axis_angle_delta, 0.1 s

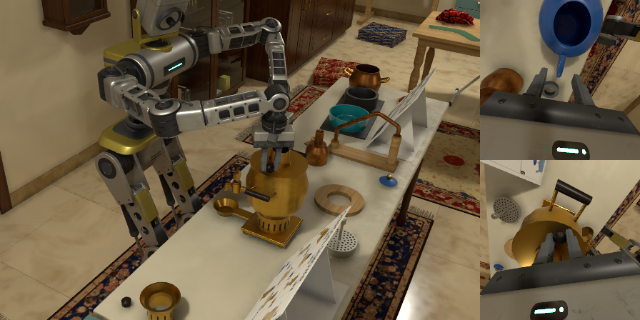R 556 -172 270, 0 0 -100, -80 -59 0, 24. L 378 259 94, -1 1 -100, -100 -2 1, 48. Base. Camera 1059 -1326 1056, -39 76 -52, 87 49 5

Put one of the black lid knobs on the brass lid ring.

right position: 0.1 -0.1 -0.2; rotation: 0.00 0.00 -1.00 27.5; gripper: 0.0
left position: 0.0 0.0 0.0
base: 0.0 0.0 0.0
